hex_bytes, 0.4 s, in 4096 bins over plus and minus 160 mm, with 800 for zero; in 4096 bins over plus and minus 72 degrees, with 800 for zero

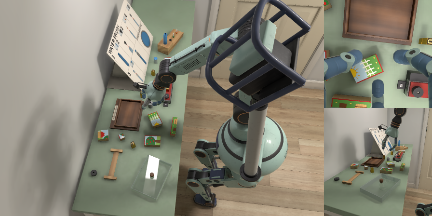R -67 1109 798, -35 93 8, 46 10 88, 48, tips 0 -32 147, 28 16 146, -28 16 146. Base. Camera 1243, 0 82 57, 100 0 0

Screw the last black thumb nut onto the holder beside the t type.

8F036088D87282E464A98800800800800800800800800800800800800
